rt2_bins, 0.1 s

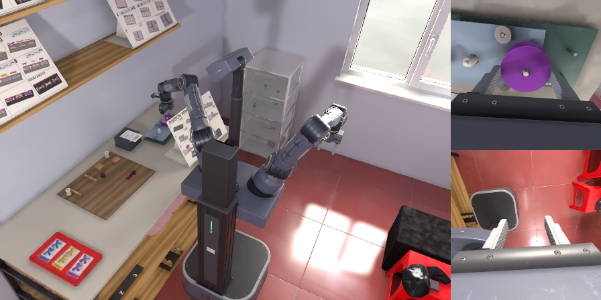R 296 -365 306, 0 0 -100, -1 -100 0, 62. L 383 665 85, 1 0 -100, 100 8 1, 84. Base. Camera -1192 -511 1441, 69 33 -64, 46 -89 4

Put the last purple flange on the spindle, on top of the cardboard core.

0 128 128 128 128 128 128 111 128 128 127 128 128 128 93 128 128 128
